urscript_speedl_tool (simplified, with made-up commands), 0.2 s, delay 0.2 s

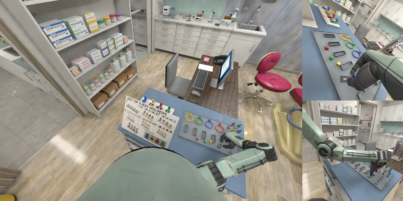R 535 817 262, -4 100 -2, -14 1 99, 5, tips 19 39 148, 21 73 150, 8 52 89, -13 48 80. Base. Camera 871, 0 77 64, 100 0 0

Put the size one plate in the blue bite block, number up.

speedl(in_tool([0.000, -0.001, 0.017, 0.01, 0.00, -0.60]), a=5)
rq_move(244)
set_thumb([0.000, 0.000, 0.000])
set_index([0.000, 0.000, 0.000])
set_middle([0.000, 0.000, 0.000])
set_ring([0.000, 0.000, 0.000])
set_base([0.000, 0.000, 0.00])
